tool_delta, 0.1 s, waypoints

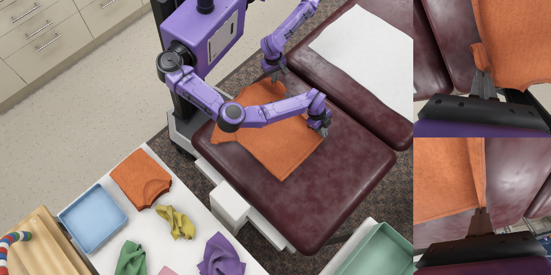R 451 1212 535, 40 88 -27, 73 -12 68, 2. L 262 1169 790, 21 98 -8, -94 17 -31, 4. Base. Camera 2024, -3 92 40, 100 4 0

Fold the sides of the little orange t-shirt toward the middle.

R493485488490500505503 L523532462517498494502 B500500500
